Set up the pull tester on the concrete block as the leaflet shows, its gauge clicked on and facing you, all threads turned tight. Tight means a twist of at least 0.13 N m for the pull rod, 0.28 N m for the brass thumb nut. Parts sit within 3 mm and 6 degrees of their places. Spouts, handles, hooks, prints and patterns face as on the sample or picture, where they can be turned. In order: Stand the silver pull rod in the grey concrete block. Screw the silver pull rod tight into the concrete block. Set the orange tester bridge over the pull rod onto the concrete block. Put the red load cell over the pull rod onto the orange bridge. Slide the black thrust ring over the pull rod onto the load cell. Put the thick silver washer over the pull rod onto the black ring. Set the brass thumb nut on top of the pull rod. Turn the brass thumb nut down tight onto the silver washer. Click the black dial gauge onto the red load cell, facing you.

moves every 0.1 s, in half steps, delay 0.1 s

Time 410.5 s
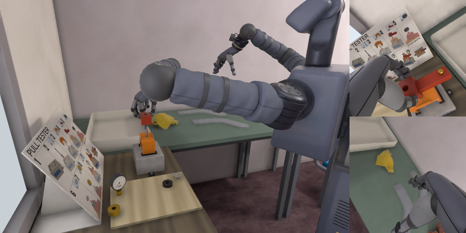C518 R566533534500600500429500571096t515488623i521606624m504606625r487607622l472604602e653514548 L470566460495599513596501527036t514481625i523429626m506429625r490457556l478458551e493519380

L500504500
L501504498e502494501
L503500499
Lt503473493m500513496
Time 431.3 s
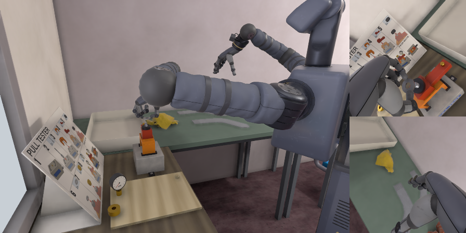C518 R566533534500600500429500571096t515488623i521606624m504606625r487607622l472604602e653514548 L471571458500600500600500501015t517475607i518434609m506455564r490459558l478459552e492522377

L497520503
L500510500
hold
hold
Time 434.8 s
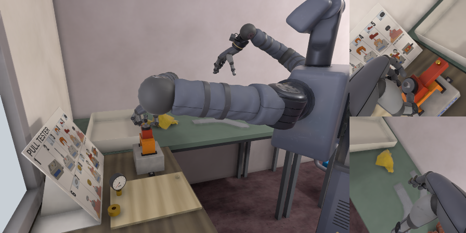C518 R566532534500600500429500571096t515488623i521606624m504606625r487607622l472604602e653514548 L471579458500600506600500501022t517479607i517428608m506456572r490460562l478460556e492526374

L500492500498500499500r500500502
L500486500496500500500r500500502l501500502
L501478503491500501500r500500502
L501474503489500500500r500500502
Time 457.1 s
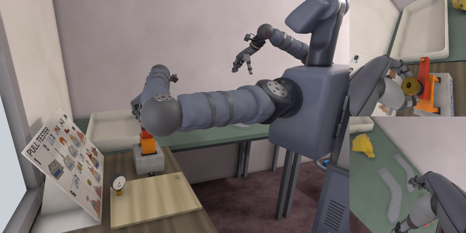C518 R592532544500600500446500584096t515488623i521606624m504606625r487607622l472604602e680514539 L471572458501600500587499451041t515481625i524425626m506425625r490460566l479461560e493532365

L498498499499396502500
L500502500498396499500e478438597
L500500500498396499500
L500500500498422499500
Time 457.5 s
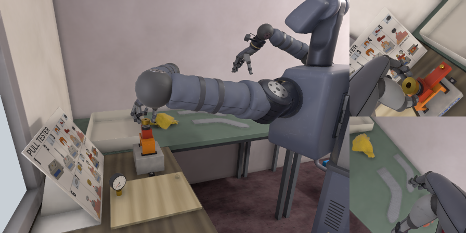C518 R592532544500600500446500584096t515488623i521606624m504606625r487607622l472604602e680514539 L471571458500600501597500524041t515481625i524425626m506425625r490460566l479461560e489520383

L500500500498464499500
hold
hold
L501500498498502499500t500498500i500502500m500501500
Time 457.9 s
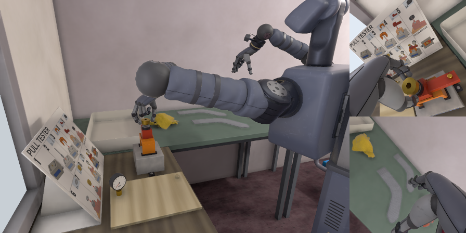C518 R592532544500600500446500584096t515488623i521606624m504606625r487607622l472604602e680514539 L471571458500600500592500539041t515481625i524425626m506425625r490460566l479461560e489519388

L500500500498512499500t500494500i500506500m500505500
L499500502500526500500
L500500500500554500500t500494500i500506500m500505500
L501500498500580500500t500500499i499502499m500502500e511534425
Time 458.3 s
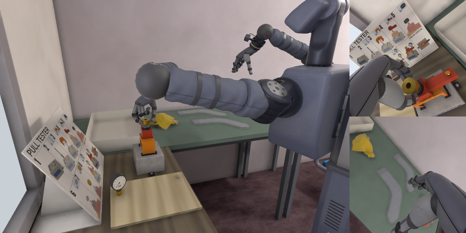C518 R593533544500600500446500584096t515488623i521606624m504606625r487607622l472604602e680514539 L471571458500600499598500519033t515477625i524430626m506429625r490460566l479461560e489521382

L501500498500592500500t500494498i499503499m500502499l500500499
L501500498503596499500t500490498i499505499m500503499r500500497l501500498
L500500500501596498500t500486497i499507498m500504498l501500497
L500500500500594500500i499507499m500505499r500500497
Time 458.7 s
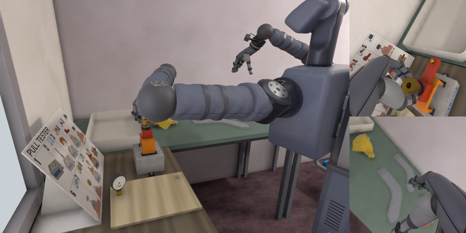C518 R592532544500600500446500584096t515488623i521606624m504606625r487607622l472604602e680514539 L471571458501600499588499452031t516476624i524430626m506430625r490460564l479461558e493531365

L500500500502594501500r500500497l501500497
L500500500502596501500r500500497
L500500500500596500500r500500497l501500498
L500500500500596500500m500505498r500500497l500500498
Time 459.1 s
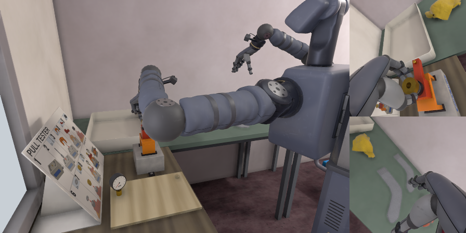C518 R592532544500600500446500584096t515488623i521606624m504606625r487607622l472604602e680514539 L471571458500600499537499407031t515476624i524430626m506430625r490460561l480461555e496537359

L500500500500596500500
L500500500500596500500r500499497l500500498
L502500501500596500500e479464550
L502500501502596501500
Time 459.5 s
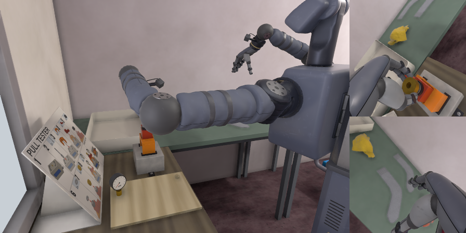C518 R592532544500600500446500584096t515488623i521606624m504606625r487607622l472604602e680514539 L471571458500600499468499405031t516476624i524430626m506430625r491459558l479461553e493532366

L500500500500596500500t499488498r499499499l500499499e477456573
L502500501500596500500
L502500501500596500500
L502500501500594500500r500499499l500499499e485472591
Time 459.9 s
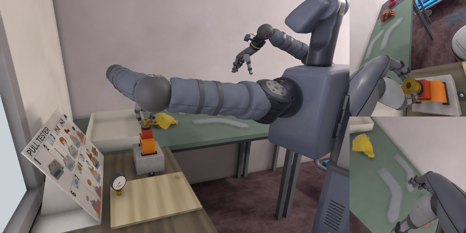C518 R592533544500600500446500584096t515488623i521606624m504606625r487607622l472604602e680514539 L471571458500600500415500448031t515476625i524431626m506430625r490459557l479460552e488525382

L500500500500594500500
L502500501500596500500
L502500501500596500500e500484579
L500500500498588499500
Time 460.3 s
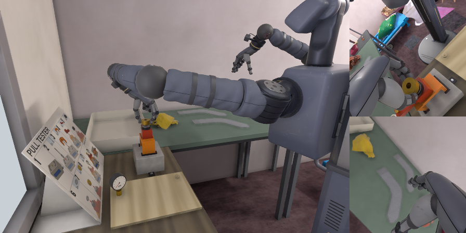C518 R592533544500600500446500584096t515488623i521606624m504606625r487607622l472604602e680514539 L471572458500600500401500515031t515476625i524431626m506430625r490458556l478459551e487521400

L502500501497556501500
L502500501499522502500
L501500498
L501500498500500500500
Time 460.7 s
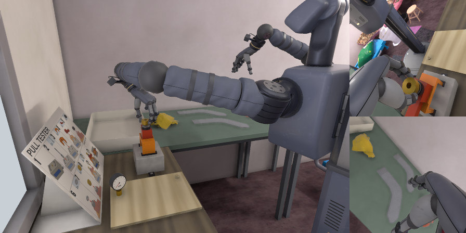C518 R592532544500600500446500584096t515488623i521606624m504606625r487607622l472604602e680514539 L471572458500600500408500539031t515476625i524431626m506430625r490458556l478459551e487520405

Lt499491498i500505499m500503499r500499500l500499500
L502500501500496500500t500497500i500502500m500501500
L500500500500490500500t500501500i500499500m500499500r500501500l500501500
L501500498500478500500t500502500i499498500m500498500r500501500l500501500
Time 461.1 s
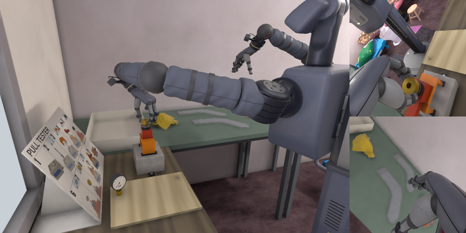C518 R592532544500600500446500584096t515488623i521606624m504606625r487607622l472604602e680514539 L471571458500600500407500536032t515477625i524430626m506430625r490457556l478459551e487520404

L500500500500464500500t501503500i499496500m500497500
L500500500500438500500t501504500i500495500m500495500e500502455
L500500500500412500500m500498500
L501500498500400500500m500499500r500500503l501501503
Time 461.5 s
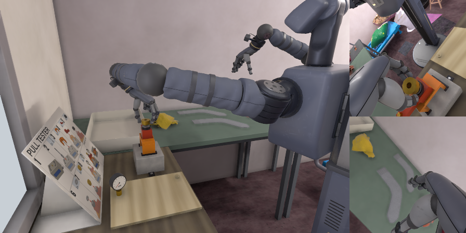C518 R592533544500600500446500584096t515488623i521606624m504606625r487607622l472604602e680514539 L471572458500600499400500493041t515481625i524425626m506425625r490458556l478460551e487521396

L501498498502398501500t500500499r500501503
L501500498502396501500i500501499r500501507l501501506e515524399
L500500500502396501500
L500500500500398500500
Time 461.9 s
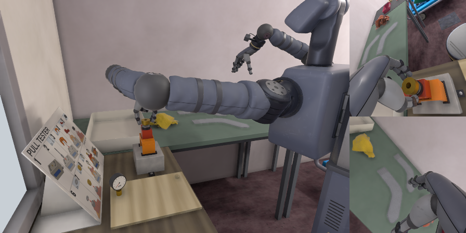C518 R592532544500600500446500584096t515488623i521606624m504606625r487607622l472604602e680514539 L471572458500600499432499427041t515481624i524426625m506426625r490460562l479461557e490526375

L501498498500398500500r500500502l500500502
L500498500502400501500r500500502l500500502
L502498501502402501500
L502500501500404500500r500500502
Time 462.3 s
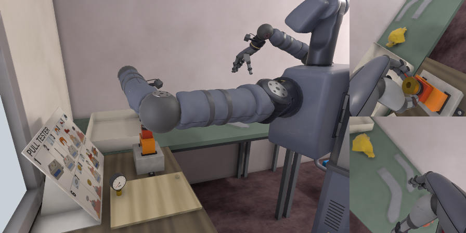C518 R592532544500600500446500584096t515488623i521606624m504606625r487607622l472604602e680514539 L471572458500600499499499400040t515481624i524426625m506426625r490460565l478461559e495535361

L502500501500406500500
L500500500500404500500
L500500500500402500500
L499498502500400500500
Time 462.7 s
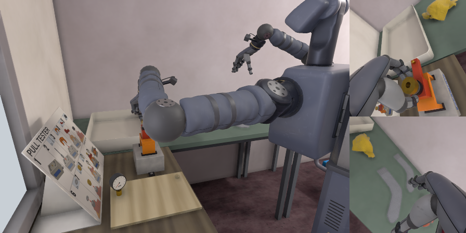C518 R592532544500600500446500584096t515488623i521606624m504606625r487607622l472604602e680514539 L471572458501600500563499423040t515481624i524426625m506426625r490460566l478461559e496536360

L499500502499398502500e478454554
L499500502499398502500
L497498501499396502500
L498500499498396499500e479436595
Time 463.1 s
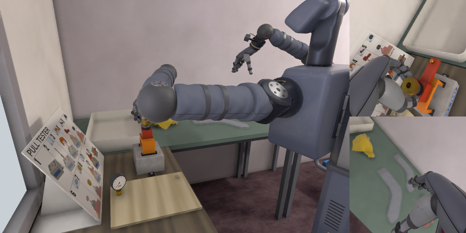C518 R592532544500600500446500584096t515488623i521606624m504606625r487607622l472604602e680514539 L471572458500600501599500486040t515481624i524426625m506426625r490460566l478461559e491526373

L498500499498396499500
L500498500498422499500
L500500500498464499500
hold
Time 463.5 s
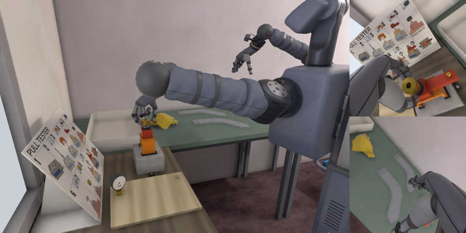C518 R592533544500600500446500584096t515488623i521606624m504606625r487607622l472604602e680514539 L471571458500600500592500539040t515481624i524426625m506426625r490460566l478461559e489518387

hold
hold
hold
L502500501500512500500t500496500i500504500m500504500
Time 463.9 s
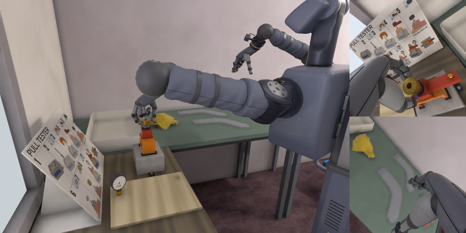C518 R592532544500600500446500584096t515488623i521606624m504606625r487607622l472604602e680514539 L471571458500600500592500539040t515481624i524426625m506426625r490460566l478461559e489518388

L502500501500528500500
L501500498500554500500t500496500m500504500e506516449
L499500497500578500500t500497500i500499500m500505500
L500500500500592500500t500501500i500499500m501500500
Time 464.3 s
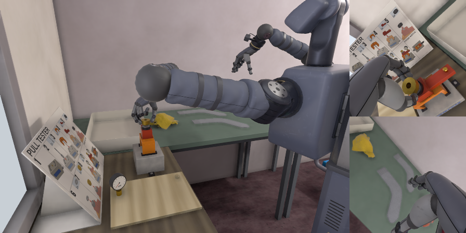C518 R592532544500600500446500584096t515488623i521606624m504606625r487607622l472604602e680514539 L471572458500600500600500503034t516478624i524429625m506430625r490460566l478461559e490522378

L502500501500596500500t500497500i500501500m500501500r500500499
L500500500500596500500t500492499i499504500m500503499r500500497l500500498
L500500500500594500500t500489498i499506499m500505498l501500497
L500500500500594500500r500500497
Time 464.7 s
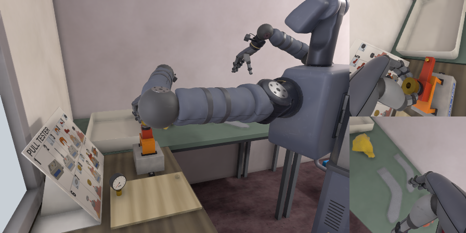C518 R592532544500600500446500584096t515488623i521606624m504606625r487607622l472604602e680514539 L471572458500600499578499438032t516477624i523430625m506430625r490460564l478461558e495534363

L500500500501596498500t499489498i500505499m500507498r500500497l501499497
L500500500501596498500
L500500500502594501500r500500497l500500498
L500500500502594501500r500500497l500500498
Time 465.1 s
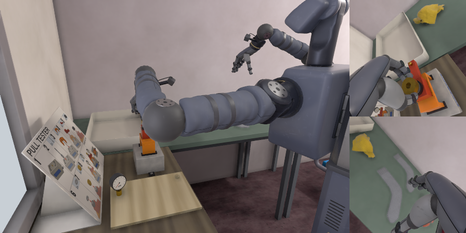C518 R592532544500600500446500584096t515488623i521606624m504606625r487607622l472604602e680514539 L471572458501600499520499402031t516476624i524431625m506430625r490460561l479460555e496536359

L500500500500596500500
L500500500500596500500r500499497l500499498e479460550
L500500500500596500500
L500500500500596500500
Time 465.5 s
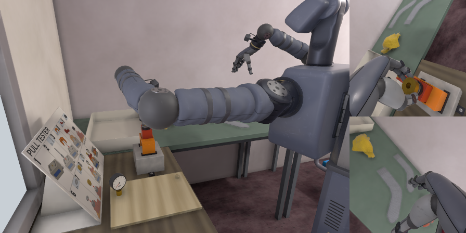C518 R592532544500600500446500584096t515488623i521606624m504606625r487607622l472604602e680514539 L471572458500600499453499412031t517476624i524430625m506430625r491459558l479459552e492529369

L502500501500596500500r499499499l500499499
L502500501500596500500
L500500500500598500500
L502500501498598499500t498489497r500499499l500499499e491480593
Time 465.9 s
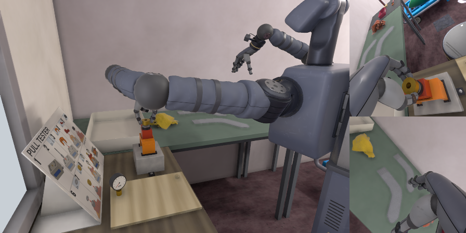C518 R592533544500600500446500584096t515488623i521606624m504606625r487607622l472604602e680514539 L471572458500600500407500463031t517476624i524430625m506430625r490458557l478459552e488524387

L502500501498596499500
L502500501497596501500e501478582
L502500501497590501500
L502498501497558501500
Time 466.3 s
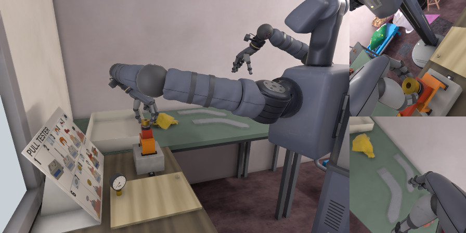C518 R592532544500600500446500584096t515488623i521606624m504606625r487607622l472604602e680514539 L471572458500600500405500530031t517476624i524431625m506430625r490458556l478458551e487521403

hold
hold
hold
L503500499500498500500t498492499i499503500m500505499
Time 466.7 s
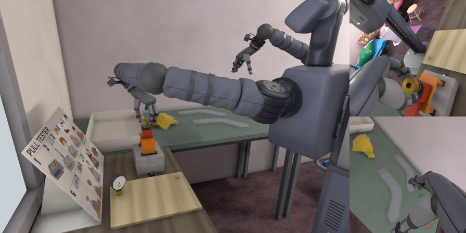C518 R592532544500600500446500584096t515488623i521606624m504606625r487607622l472604602e680514539 L471572458500600500408500539031t517476624i524431625m506430625r490458556l478458551e487520405

L503500499500492500500t499497500i500501500m500502500
L500500500500480500500t500501500i500499500m500499500
L500500500497464501500t500502500i500497500m500498500
L500500500497436501500t501503500i500496500m500496500e498504459
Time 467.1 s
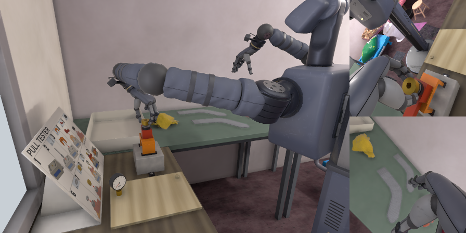C518 R592532544500600500446500584096t515488623i521606624m504606625r487607622l472604602e680514539 L471572458500600500403500525034t516478624i524429625m506429626r490458556l478458551e487521402

L501500498500412500500m500497500
L500500496502400501500e504510410
L500500496502396501500m500499500
L501498498500396500500t499500500r500500503l501502503
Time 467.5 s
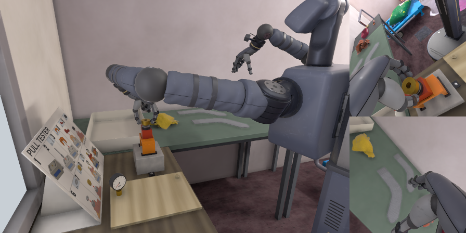C518 R592532544500600500446500584096t515488623i521606624m504606625r487607622l472604602e680514539 L471572458500600499410500457039t517480625i524426625m506426626r490458556l478458551e488523385

L502498501500398500500r500501504l501503504
L502500501502398501500t498500500r500502507l500502504
L500500500502398501500i500499500r500501504l501502503
L500498500502400501500r500500504l501502503
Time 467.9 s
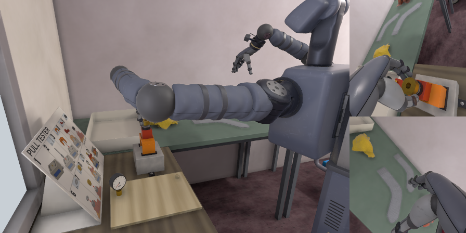C518 R592533544500600500446500584096t515488623i521606624m504606625r487607622l472604602e680514539 L471572458500600499464499407040t515481624i524426625m506426626r490459562l478461555e493532367

L502498501500402500500r500500502l501501503
L502498501500404500500r500500502
L500500500500404500500r500500502
L500500500500404500500l500500501
